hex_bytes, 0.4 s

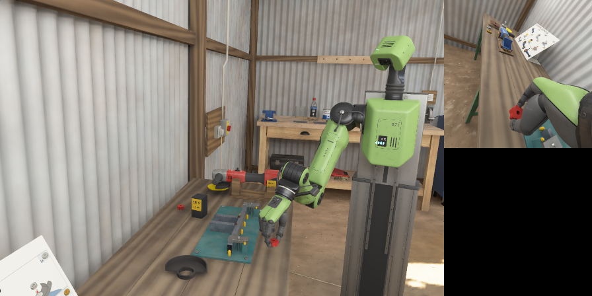R 170 507 1009, 0 100 0, -76 0 -65, 12, tips 15 28 124, 15 66 125, 6 44 67, -10 41 58. Base. Camera 1405, 0 21 98, 100 -2 0

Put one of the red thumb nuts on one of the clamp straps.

7FE7FE7577F8807811FFF8008008008008008008018017D78008037E9800800800
